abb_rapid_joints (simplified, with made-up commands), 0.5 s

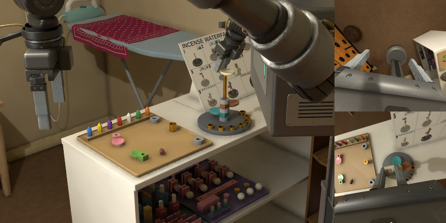R joints 67 123 -108 116 -27 -20 -57, 172 -722 1019, 31 -35 -88, -75 -66 0, 26. L joints 136 26 -129 91 -74 40 146, 548 285 1301, 0 0 -100, 0 -100 0, 110. Torso joints 875. Camera 310 1188 1688, 3 -91 -40, -100 -2 -3
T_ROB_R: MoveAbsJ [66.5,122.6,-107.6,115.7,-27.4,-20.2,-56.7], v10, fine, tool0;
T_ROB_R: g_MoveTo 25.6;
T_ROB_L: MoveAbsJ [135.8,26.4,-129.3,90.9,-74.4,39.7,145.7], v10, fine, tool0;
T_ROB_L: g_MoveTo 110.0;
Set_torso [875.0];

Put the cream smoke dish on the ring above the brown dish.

T_ROB_R: MoveAbsJ [69.0,121.4,-116.0,110.4,-20.6,-18.4,-60.7], v80, fine, tool0;
T_ROB_R: g_MoveTo 0.0;
T_ROB_L: MoveAbsJ [135.7,26.3,-129.4,90.8,-74.4,39.8,145.7], v10, fine, tool0;
